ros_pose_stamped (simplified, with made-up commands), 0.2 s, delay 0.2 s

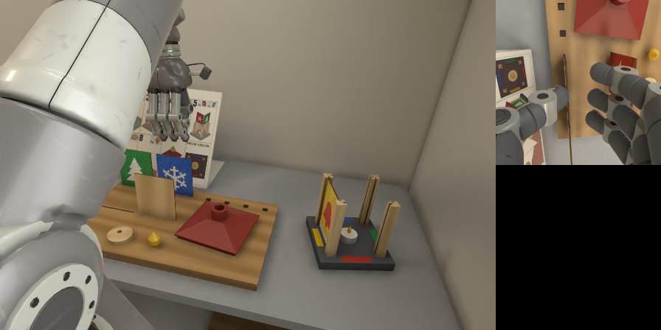R 527 420 220, -4 -17 -98, -91 -41 11, 20, tips 0 -23 176, 30 21 178, 0 20 178, -30 20 178. Camera 61 -220 537, 67 58 -46, 67 -74 5
pose: {position: {x: 0.5266, y: 0.4197, z: 0.2204}, orientation: {x: 0.838, y: -0.539, z: 0.031, w: 0.084}}
gripper: {position: 0.0197}
thumb: {thumb_x: 0.0000, thumb_y: -0.0227, thumb_z: 0.1763}
index: {index_x: 0.0303, index_y: 0.0205, index_z: 0.1780}
middle: {middle_x: 0.0000, middle_y: 0.0203, middle_z: 0.1784}
ring: {ring_x: -0.0303, ring_y: 0.0204, ring_z: 0.1784}

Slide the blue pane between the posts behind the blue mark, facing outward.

pose: {position: {x: 0.5247, y: 0.4430, z: 0.1588}, orientation: {x: 0.855, y: -0.511, z: 0.032, w: 0.081}}
gripper: {position: 0.0199}
thumb: {thumb_x: 0.0000, thumb_y: -0.0228, thumb_z: 0.1762}
index: {index_x: 0.0303, index_y: 0.0205, index_z: 0.1784}
middle: {middle_x: 0.0000, middle_y: 0.0204, middle_z: 0.1783}
ring: {ring_x: -0.0303, ring_y: 0.0202, ring_z: 0.1783}
